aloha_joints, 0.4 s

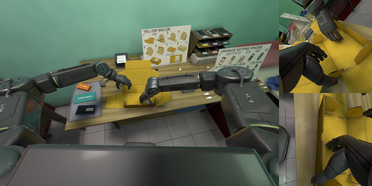R joints 78 28 -108 107 66 -60 28, 403 -47 36, -22 -36 -91, 49 76 -43, 81, tips 13 -6 103, 18 89 104, 3 89 106, -10 90 103, -23 87 86. L joints 71 47 -89 98 98 -49 -46, 491 113 97, 5 2 -100, -6 100 1, 56, tips 13 -5 105, 18 -73 105, 3 -73 105, -10 -74 102, -23 -75 92. Torso joints 751. Base. Head 1 57. Camera 122 2 608, 54 1 -84, 1 -100 0
[1.239, 0.817, -1.547, 1.703, 1.718, -0.860, -0.801, 0.69, 0.013, -0.005, 0.105, 0.018, -0.073, 0.105, 0.003, -0.073, 0.105, -0.010, -0.074, 0.102, -0.023, -0.075, 0.092, 1.356, 0.495, -1.887, 1.862, 1.147, -1.051, 0.489, 1.00, 0.013, -0.006, 0.103, 0.018, 0.089, 0.104, 0.003, 0.089, 0.106, -0.010, 0.090, 0.103, -0.023, 0.087, 0.086, 0.751, 0.000, 0.000, 0.000, 0.015, 0.997]

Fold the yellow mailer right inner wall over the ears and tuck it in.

[1.224, 0.819, -1.550, 1.700, 1.704, -0.840, -0.811, 0.60, 0.013, -0.010, 0.105, 0.018, -0.069, 0.105, 0.003, -0.069, 0.105, -0.010, -0.070, 0.102, -0.023, -0.070, 0.092, 1.354, 0.488, -1.898, 1.845, 1.161, -1.054, 0.451, 1.00, 0.013, -0.006, 0.103, 0.018, 0.089, 0.104, 0.002, 0.090, 0.106, -0.010, 0.090, 0.103, -0.023, 0.087, 0.086, 0.751, 0.000, 0.000, 0.000, 0.013, 0.997]
